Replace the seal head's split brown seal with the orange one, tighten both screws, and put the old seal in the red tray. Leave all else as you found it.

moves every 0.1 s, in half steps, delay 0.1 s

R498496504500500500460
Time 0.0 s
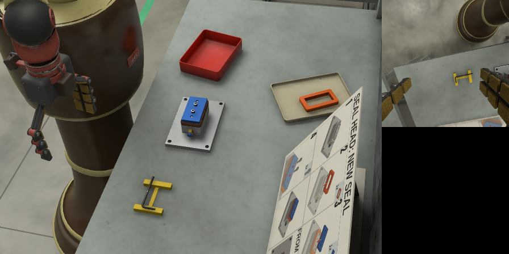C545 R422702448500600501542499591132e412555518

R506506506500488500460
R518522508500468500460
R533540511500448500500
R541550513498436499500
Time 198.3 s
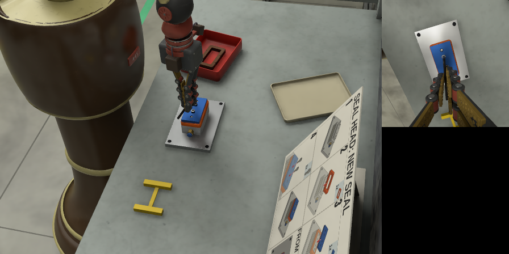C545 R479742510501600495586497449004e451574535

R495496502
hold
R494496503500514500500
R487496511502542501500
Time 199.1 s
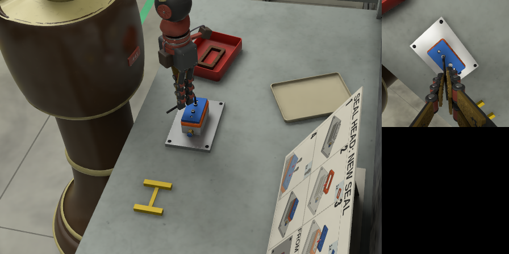C545 R476742513498600496556497417005e449574537

R491498529503582499500
R494498531503582499500
R497498530503572499500
R496498523503544499500
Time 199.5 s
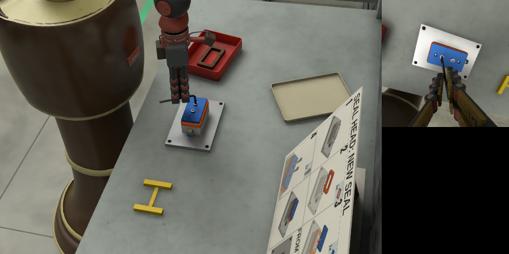C545 R474742517496600497503497400007e448574541

R499498515503520499500
hold
hold
R498498508503492499500
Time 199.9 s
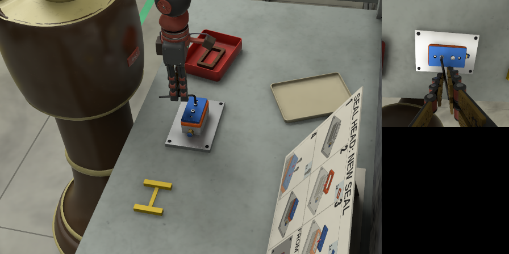C545 R474742518496600498486497401008e447574542

R498498504503478499500
R498498499502476501500
R497496496502480501500
R497488496500488500500
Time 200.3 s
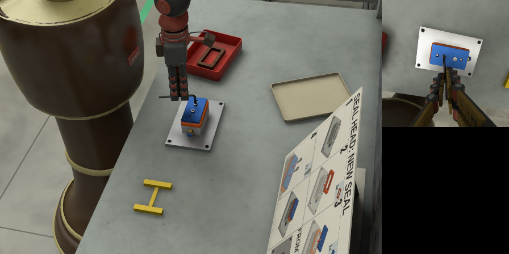C545 R474742518496600498501498400004e448574541

R498478495501488498500
R501476485500454500500
R504484472500416500500
R512492466500398500500
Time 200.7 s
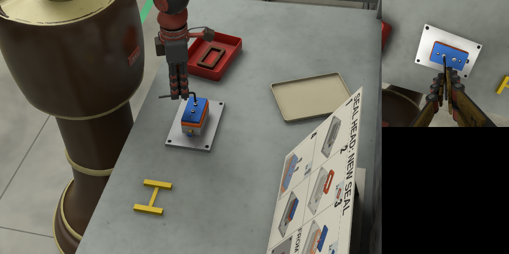C545 R474739516497600498520498402004e446572541

R517496466500394500500
R522496469497394501500
R524496472498394499500
R528496479498392499500
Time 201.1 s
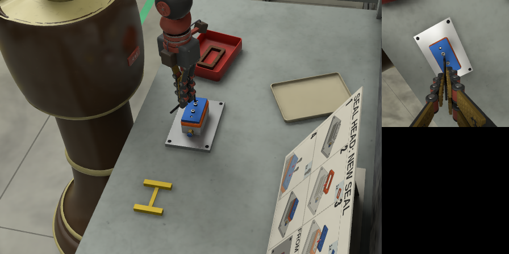C545 R477739510499600497578499437004e448572536

R529498484498392499500
R533498490498394499500
R534498496500394500500
R531498506500394500500
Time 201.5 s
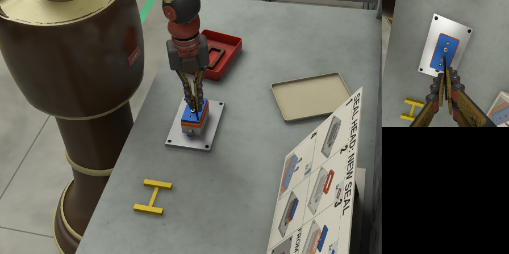C545 R485739505503600497597498523004e452572533

R529500514500394500500
R524500522498392499500
R519500528498392499500
R511500534500394500500
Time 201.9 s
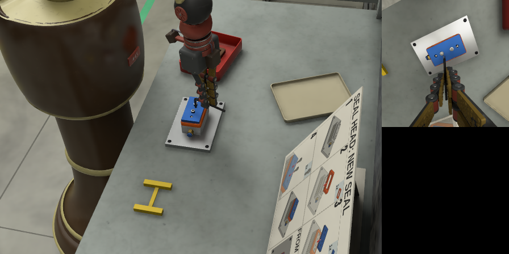C545 R492739508504600500551498586004e455574534

R503500536500398500500
R498500529501420498500
R497500519501448498500
R495500509500474500500
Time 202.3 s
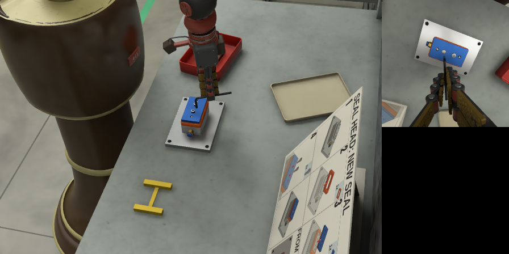C545 R493740514504600502481498598004e455575537

R496498503500492500500
hold
R498496499
hold
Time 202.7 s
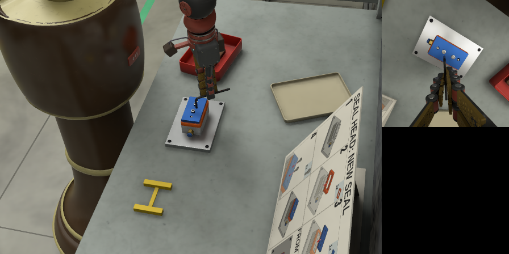C545 R493740516503600503470498595004e456575537

hold
R490498497500498500500
R484500496
R484502496
R489502499
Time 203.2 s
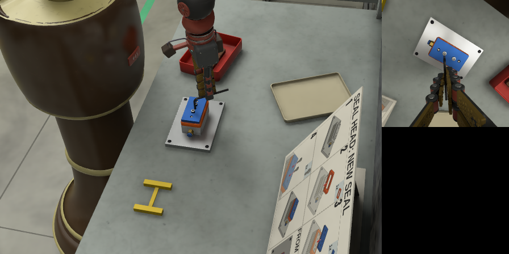C545 R492740515503600503469498595004e455575537

R495502502498498499500
R497504501
R498504499500504500500
R499504497500508500500
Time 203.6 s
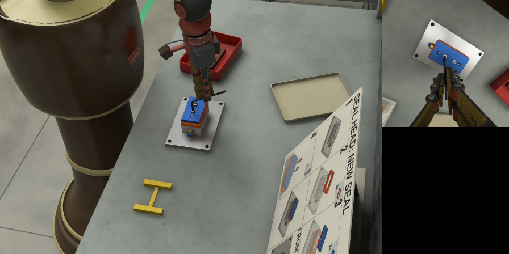C545 R490742515504600503468499595004e455575536

R498502499500506500500
hold
hold
R497498485501548498500
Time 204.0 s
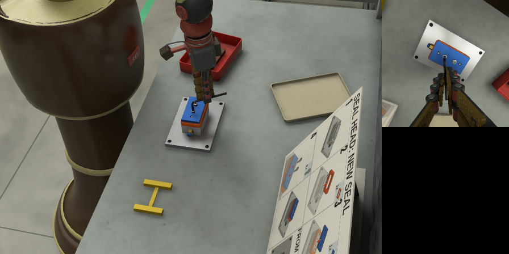C545 R491742514503600502472498596004e455576536

R498496470501596498500
R492496464500614500500
R484496466500614500500
R477496471500610500500
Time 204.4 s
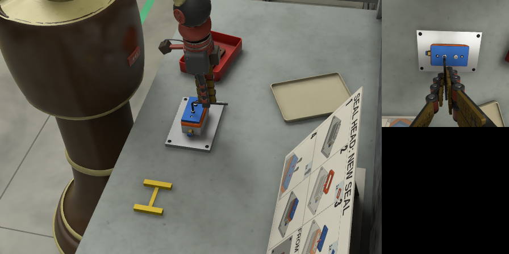C545 R491742509504600501528498596004e456576533

R472496476500608500500
R468496483499608502500
R467496489501608503500
R466496495502606501500
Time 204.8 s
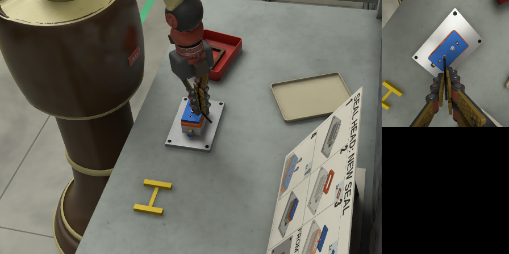C545 R486742504504600497590498544004e454575530

R465496501502606501500
R468496508499596502500
R473496508501582503500
R482496508502556501500
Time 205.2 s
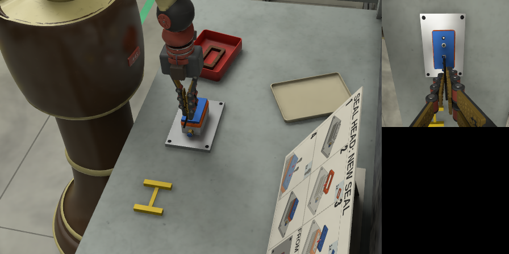C545 R479742503501600495595498470004e451574531

R491496504500528500500
R495496502
hold
hold
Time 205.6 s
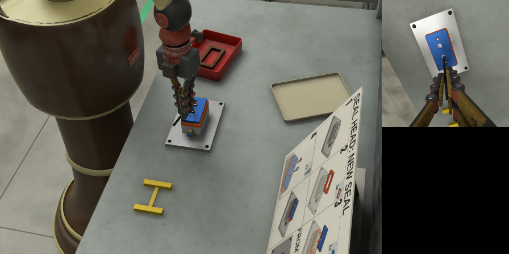C545 R477742504500600496586498449004e450575531

R492496507499522502500
R486496513499552502500
R483496518500570500500
R484496521502576501500
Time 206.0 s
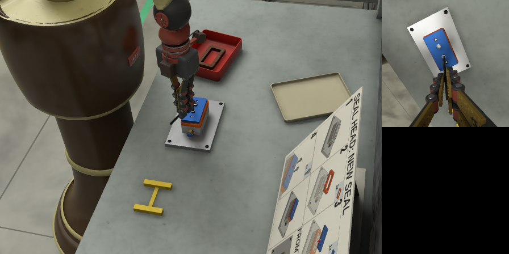C545 R476742505499600495576498435004e449575532

R485496524502576501500
R488496526502576501500
R491496529503578499500
R494496531503578499500
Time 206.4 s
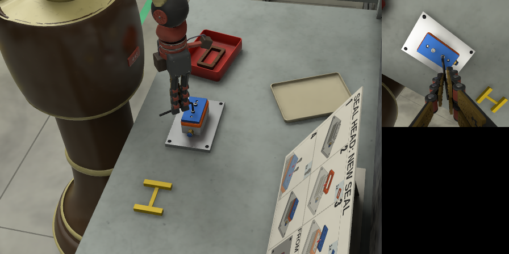C545 R473742508497600496540498408006e447575535

R498496533503578499500
R501496532503578499500
R503496529503560499500
R503496520503530499500
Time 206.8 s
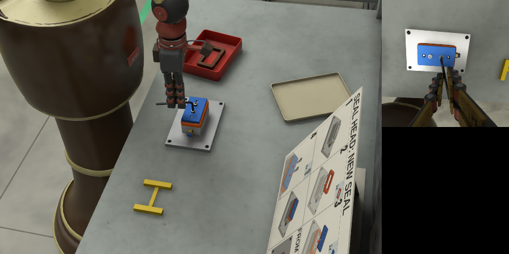C545 R472742512495600498487497401008e446575538

R501496514503512499500
hold
hold
R501496510503498499500
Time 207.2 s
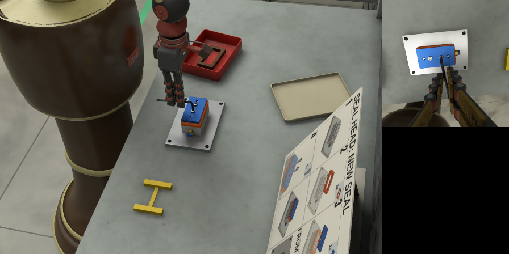C545 R472742513495600499470497405008e446575539

R499498506503484499500
R499496502503476499500
R499496497503476499500
R500490496500484500500
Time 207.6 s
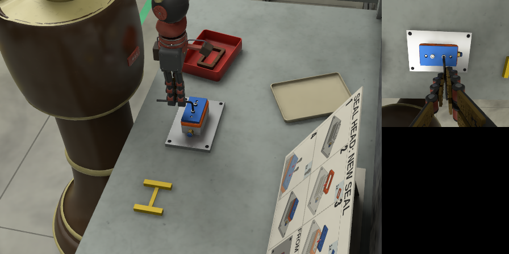C545 R472742513495600499485498401004e447575538

R499480497500494500500
R499472490500478500500
R496472477500448500500
R495480463500420500500
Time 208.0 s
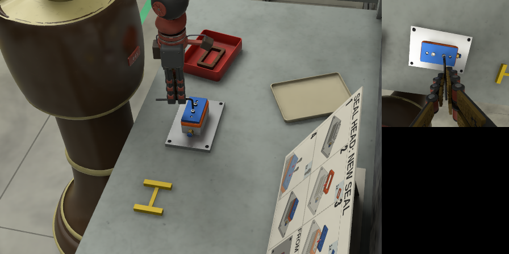C545 R472739511496600498502498400004e445573538

R495488454500402500500
R496494450499394502500
R496496450499394502500
R494498453499396502500
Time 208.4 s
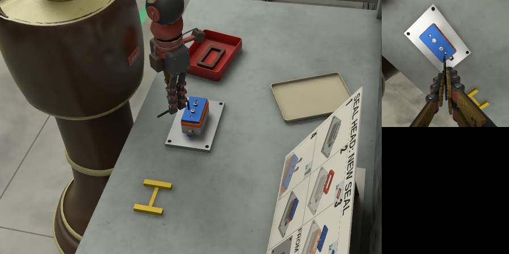C545 R472737501498600496568499427004e444571534

R495498456499400502500
R494498458499402502500
R494500458500404500500
R495502459498404499500
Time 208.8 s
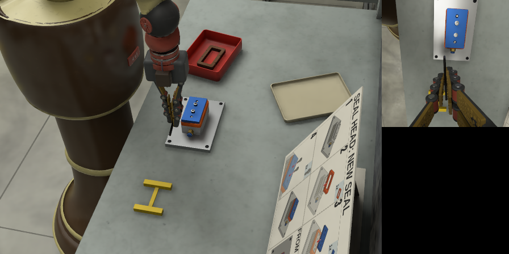C545 R471737491500600496600499494004e443571527

R495504459497404501500
R495506459497404501500
R496508457499402502500
R496512457499400502500
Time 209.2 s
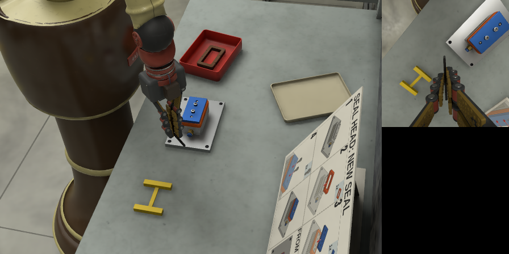C545 R470739482503600498579499561004e442574520

R495516456497398501500
R495518456497396501500
R495520456497394501500
R495522454498392499500
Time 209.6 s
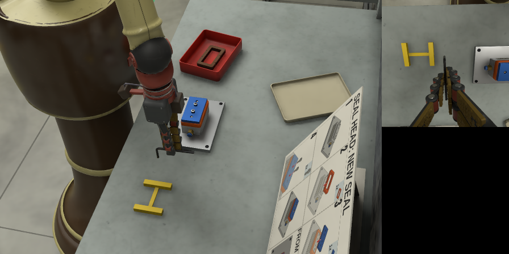C545 R470743473504600500523499597004e442579513

R495524454498392499500
R496524452497390501500
R495526451497390501500
R494526453497390501500
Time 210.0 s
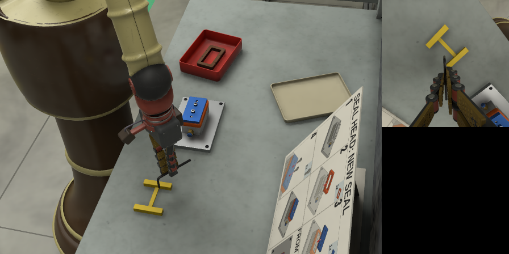C545 R469750460503600503436499577004e442588505

R492526461498404499500
R485526478498438499500
R478524495498468499500
R476512507497486501500
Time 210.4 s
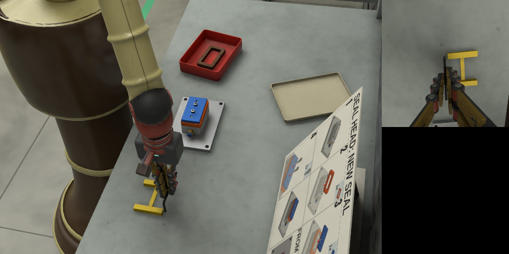C545 R467756453501600505404500528004e442596498

R475502509
R468502512
R463506514
R460508515
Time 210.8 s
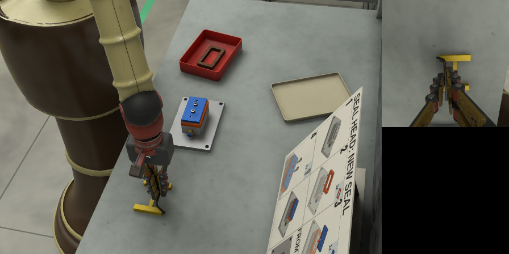C545 R461758454501600503403500524005e439596497

R465508513
R474512511
R482516508497500501500
R489518508495500502500
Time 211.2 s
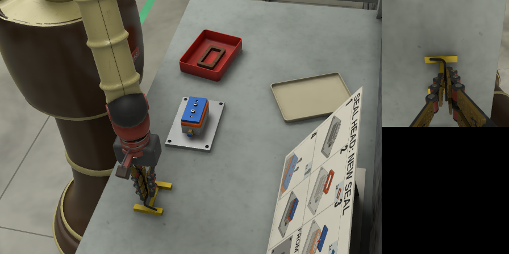C545 R455761456501600503403500524004e436597496

R494514506495502502514
R498506504497500501509
R499500502499500502500
hold
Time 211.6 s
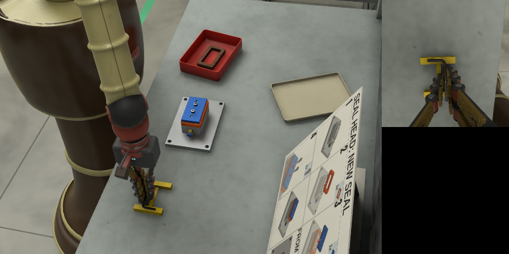C545 R453764457500600500403500524007e436599496

hold
hold
hold
hold
R499468502
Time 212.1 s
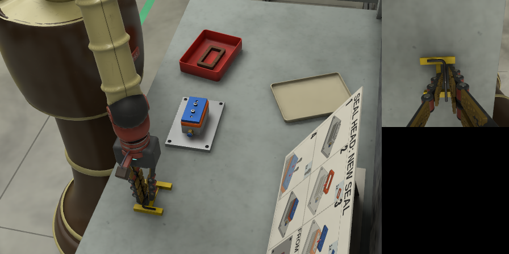C545 R453764457500600500403500525014e436599496

R500436504500500500540
R504410514500500500540
R510402528500500500540
R516400538500500500540
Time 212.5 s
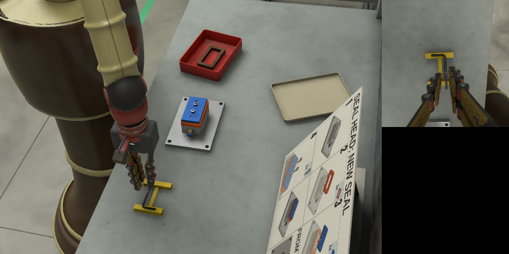C545 R454753458500600500403500525015e435589501

R521404546502500501540
R523408545502500501540
R522412544503500499540
R515430535503500499540
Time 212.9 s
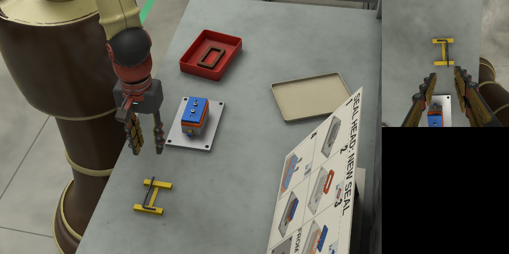C545 R459730467500600499403500525042e433573515

R510452524502500501540
R504476514502500501534
hold
hold
